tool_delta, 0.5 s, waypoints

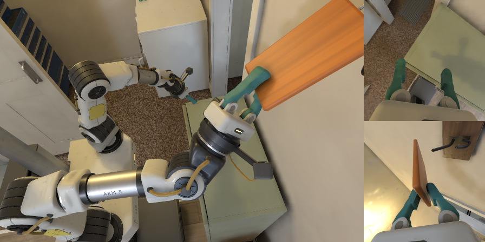R 87 255 230, 64 -59 49, 64 77 10, 9. L -62 805 673, 42 87 26, 47 3 -88, 72. Camera 950, -10 83 55, 99 12 0

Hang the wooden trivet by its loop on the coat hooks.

R497587493514499494491 L500500500
